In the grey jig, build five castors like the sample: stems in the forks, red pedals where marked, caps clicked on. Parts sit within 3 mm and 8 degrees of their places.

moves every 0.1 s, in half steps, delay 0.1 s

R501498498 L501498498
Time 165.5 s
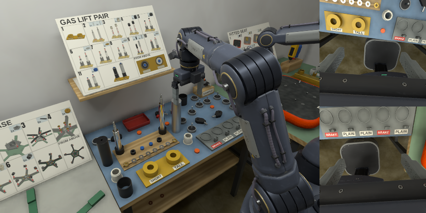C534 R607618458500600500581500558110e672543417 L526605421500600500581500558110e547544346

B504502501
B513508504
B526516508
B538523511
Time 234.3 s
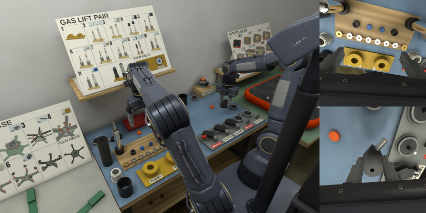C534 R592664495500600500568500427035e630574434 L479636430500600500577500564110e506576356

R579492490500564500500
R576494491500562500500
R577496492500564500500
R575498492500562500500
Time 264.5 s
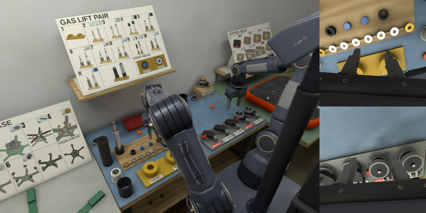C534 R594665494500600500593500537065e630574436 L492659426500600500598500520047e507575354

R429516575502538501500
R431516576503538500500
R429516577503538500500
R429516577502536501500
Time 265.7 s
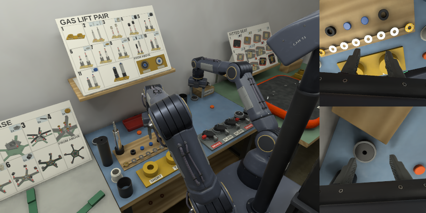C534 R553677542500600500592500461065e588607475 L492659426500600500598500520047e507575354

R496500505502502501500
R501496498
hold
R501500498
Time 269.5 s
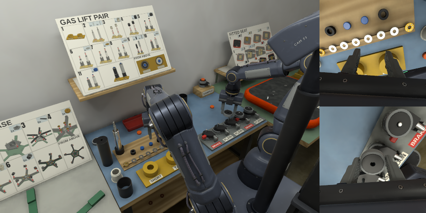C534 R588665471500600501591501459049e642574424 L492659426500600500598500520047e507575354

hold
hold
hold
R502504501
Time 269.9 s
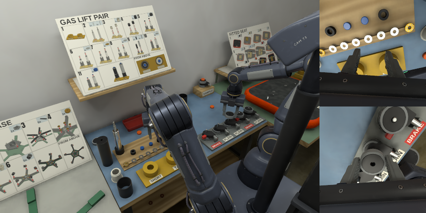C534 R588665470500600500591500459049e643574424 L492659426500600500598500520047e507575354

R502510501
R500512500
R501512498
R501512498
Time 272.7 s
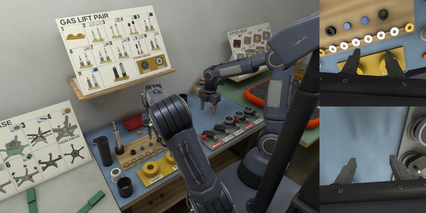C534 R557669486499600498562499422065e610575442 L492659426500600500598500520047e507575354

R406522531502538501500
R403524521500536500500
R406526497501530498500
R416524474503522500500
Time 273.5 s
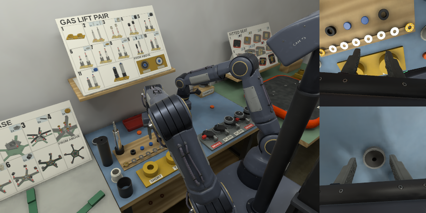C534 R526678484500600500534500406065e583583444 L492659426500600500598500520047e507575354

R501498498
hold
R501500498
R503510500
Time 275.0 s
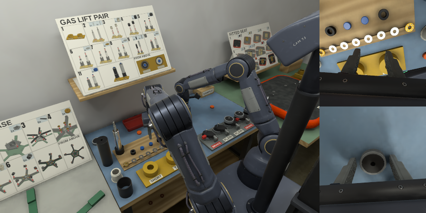C534 R527684484500600500534500406065e581585445 L492659426500600500598500520047e507575354

hold
hold
R501496498
R501482498
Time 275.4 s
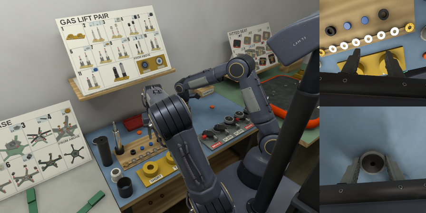C534 R527684484500600500534500406049e581585445 L492659426500600500598500520047e507575354

R505466504
R519458518500506503500
R536456529499510504500
R551460525499510504500
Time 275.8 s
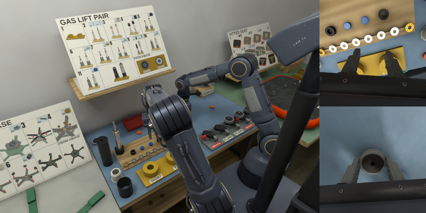C534 R529677487499600500532500405049e587582445 L492659426500600500598500520047e507575354

R562464510498508503500
R572466485498504503500
R578468460
R578472443500498500500
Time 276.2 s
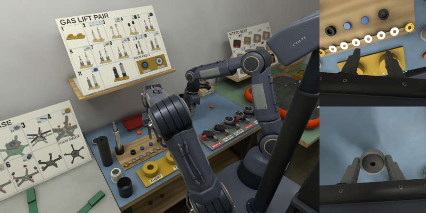C534 R543669487496600499528500404049e601576441 L492659426500600500598500520047e507575354

R576474436500496497500
R575478431501494496500
R573482427502494494500
R569490429501494496500
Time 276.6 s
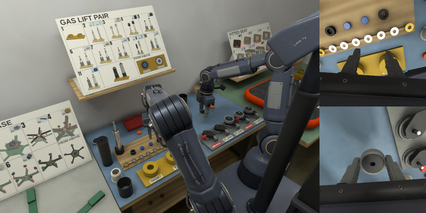C534 R558665473497600499531500405049e621572432 L492659426500600500598500520047e507575354

R561496436501494496500
R549502449501496496500
R534504463
R517504480
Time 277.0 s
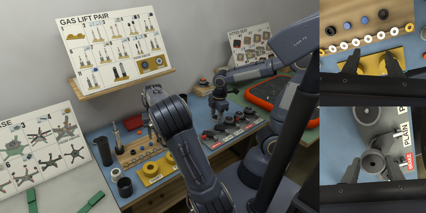C534 R570664461500600500534500406049e634573428 L492659426500600500598500520047e507575354

hold
R501498498500498500500
hold
R501498498500500500500
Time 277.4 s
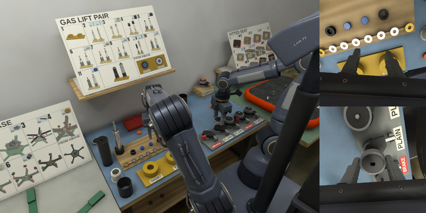C534 R571665459500600500535500406049e635573428 L492659426500600500598500520047e507575354

R500500500
R500506500
R501510498
R501512498
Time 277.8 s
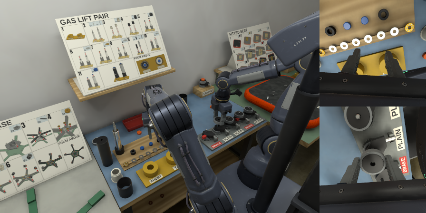C534 R571665459500600500534500406049e634573428 L492659426500600500598500520047e507575354

R501512498
R501512498
R501512498
hold
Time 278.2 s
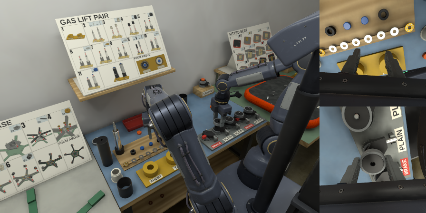C534 R571668459500600500534500406049e633573429 L492659426500600500598500520047e507575354

hold
hold
R501510498
R501520498
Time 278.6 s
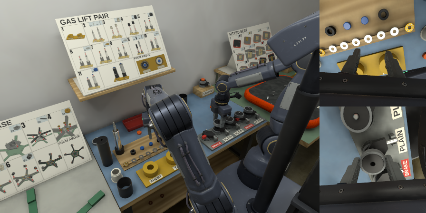C534 R571670459500600500534500406049e632573429 L492659426500600500598500520047e507575354

R501518498
R500510497500500500512
R500504497
hold
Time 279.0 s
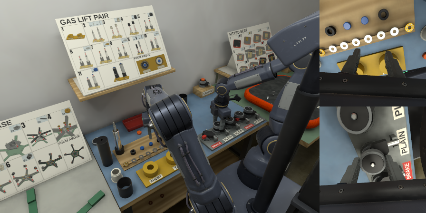C534 R571673459501600500534499406049e630572429 L492659426500600500598500520047e507575354

hold
hold
hold
R500496500 L498500499500502500500
R501476498 L490510497494510498500
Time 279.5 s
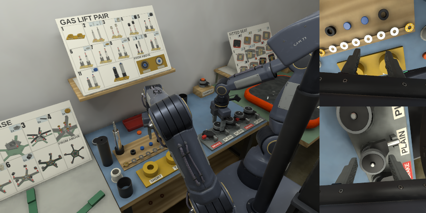C534 R571673459500600500534500406061e630572429 L492659426500600500598500520047e507575354

R503456500 L480522498487520498500
R509452501500496500500 L465534497477534498500
R521458505500488500500 L451544497470544501509
R551472512500472500500 L441546499466550503500
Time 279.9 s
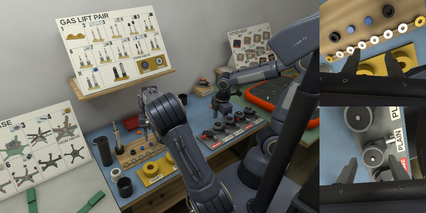C534 R573664460500600500538500407061e637574428 L485666426500599484600500497047e502579365

R580484519500458500500 L438540504465550504517
R600492523500446500500 L429528516464550509500
R607492526500442500500 L420518526466546513500
R611492528501440498500 L414506537471542513500
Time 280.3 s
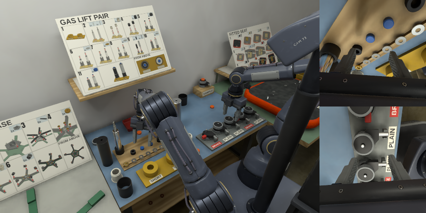C534 R592661465499600500568500427061e654579421 L470673430485591462592500462064e498589382

R613494528501438498500e575540468 L408500545476538512500
R612494526500438497500e570544472 L406498545483534513500
R613494528500438497500e565548471 L402498543487532511500
R612494526501438498500e559550473 L399500538491530509500
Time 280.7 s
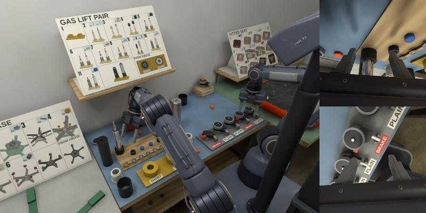C534 R613660470500600500591500460061e666586416 L453673438469584455581499441064e496598393

R601494524501444498500e552546479 L399500531497528508500
R582494520501456498500e538538488 L396504518499528504500
R559496513500468497500 L394506510500530503500
R530498507500482497500 L396510501502528501500
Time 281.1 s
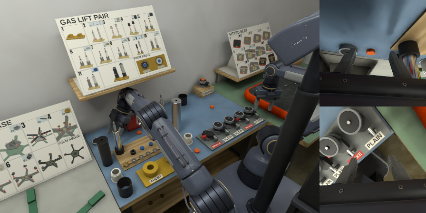C534 R634659475499600500600501498061e678597410 L428674445456581461565498424064e490611399

R509498501 L405508498503526502500
L424508497503522502500
L448504497502516501500
L474500498
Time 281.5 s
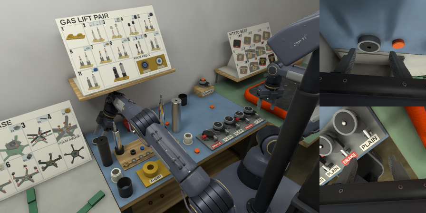C534 R635659475500600500600500500061e679598410 L413676445451581469553499415064e484617398

hold
hold
hold
L500510500
L500522500
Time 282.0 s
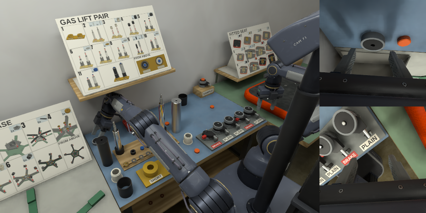C534 R635659475500600500600500500061e679598410 L411676445450581469552499415064e484618398

L501526498
L501520498
L501514498
L500508497
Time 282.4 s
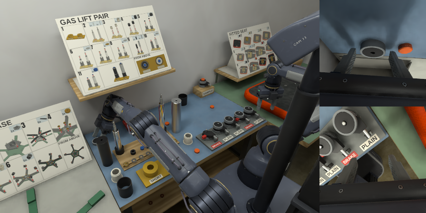C534 R635659475500600500600500500061e679598410 L411681445450581469552499415064e483619399

hold
hold
L501498498503500500475
hold
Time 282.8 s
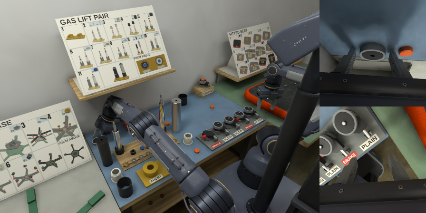C534 R635659475500600500600500500061e679598410 L411682445450581469552500415064e483619399

L501498498500500500500
hold
hold
L500500497
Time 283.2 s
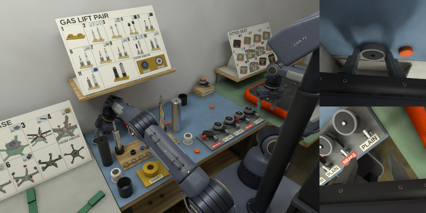C534 R635659475500600500600500500061e679598410 L411682445450581470552500415049e483619399

L500498497
L502486497
L510472497
L538464503501506498500
R501498498 L568468505501510498500
L594472503502514497500
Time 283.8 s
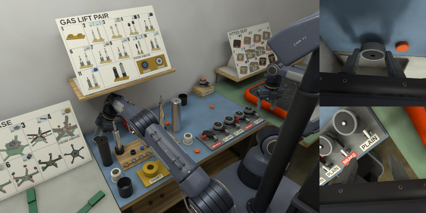C534 R635659475500600500600500500061e679598410 L414678445450582470551500414049e485614397

L606478497502516494500
L609478490503516492500
L611478484503516492500
L612478475503516492500
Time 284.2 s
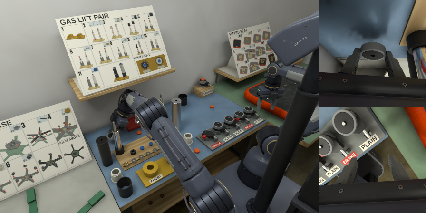C534 R635659475500600500600500500061e678597410 L439672444450584479539500408049e495594386

L607478471503514492500
L608478470503514492500
L608480470500512493500
L610482474499510494500
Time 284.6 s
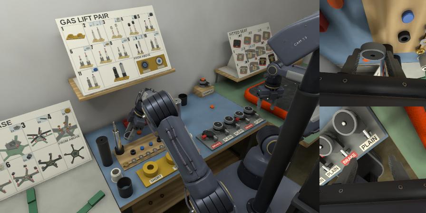C534 R635659475500600500600500500061e678597410 L462668438452587486528501404049e502583375

L611484479500506497500
L611488486500504500500
L613490493499502502500
L613490500
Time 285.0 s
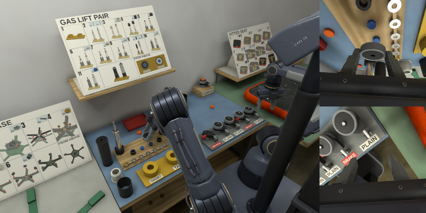C534 R635659475500600500600500500061e678597410 L485665434452587489524500403049e510578371

L613490508498498503500
L613492515498496503500
L611492521499494504500
L606494524499494504500
